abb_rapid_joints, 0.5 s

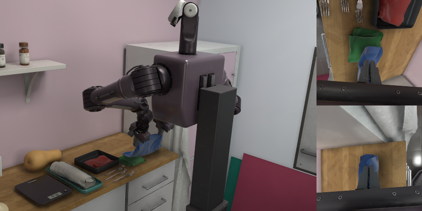R joints -11 48 -14 121 -49 -75 -6, 409 -314 1013, 41 -33 -85, -91 -7 -42, 2. L joints 66 5 -103 93 -56 -50 75, 415 -114 999, 45 -20 -87, 89 4 45, 2. Torso joints 941. Base. Camera -739 1156 1708, 60 -75 -27, -77 -64 6
T_ROB_R: MoveAbsJ [-11.2,48.4,-14.5,121.0,-48.8,-75.4,-5.9], vmax, fine, tool0;
T_ROB_R: g_MoveTo 1.9;
T_ROB_L: MoveAbsJ [66.4,5.1,-103.0,92.9,-56.3,-49.7,75.0], vmax, fine, tool0;
T_ROB_L: g_MoveTo 1.8;
Set_torso [940.7];
Set_base [0.0,0.0,0.0];

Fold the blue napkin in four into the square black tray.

T_ROB_R: MoveAbsJ [-9.2,34.1,-6.5,115.8,-59.1,-82.9,-12.2], vmax, fine, tool0;
T_ROB_R: g_MoveTo 3.0;
T_ROB_L: MoveAbsJ [66.9,6.0,-102.3,90.7,-54.2,-44.8,71.6], vmax, fine, tool0;
T_ROB_L: g_MoveTo 2.6;
